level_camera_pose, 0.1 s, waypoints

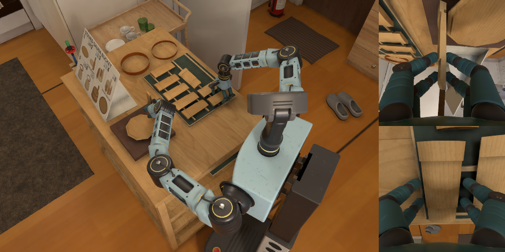R 108 1295 1084, -7 100 -5, -59 0 81, 64, tips 19 -40 131, 19 40 131, -19 40 131, -19 -40 131. L -231 1187 926, -39 71 59, -80 6 -60, 7, tips 19 11 130, 19 -12 131, -19 -10 131, -19 11 131. Base. Camera 1328, -4 82 57, 100 5 0
R527824521493600495441500581064t500500500i500500500m500500500r500500500 L442797481461571559420506440007t500500500i500500500m500500500r500500500 B500500500

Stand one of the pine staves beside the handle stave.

R527824521493600495441500581048t500505500i500489500m500490500r500505500 L442797481460571558420505440000t500485493i500525486m500521489r500478489
